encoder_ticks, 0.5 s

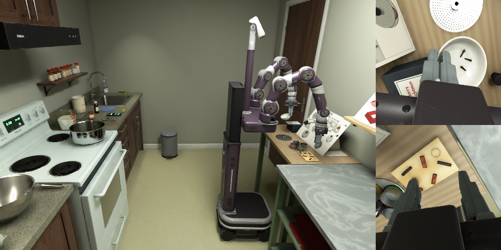R joints 14 15 37 105 0 23 9, 382 -266 133, 1 0 -100, -39 -92 0, 54. L joints 16 23 15 114 -153 -39 24, 379 214 180, -5 -32 -95, -89 44 -9, 5. Torso joints 794. Base. Camera -459 -1726 808, -2 94 -35, 100 2 0
2203,2218,2468,3237,2050,2311,2152,54,2231,2309,2224,3346,310,1604,2319,5,794,0,0,2048

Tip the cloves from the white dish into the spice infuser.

2203,2218,2468,3237,2051,2310,2151,54,2114,2226,2266,3424,355,1676,2135,0,794,0,0,2048
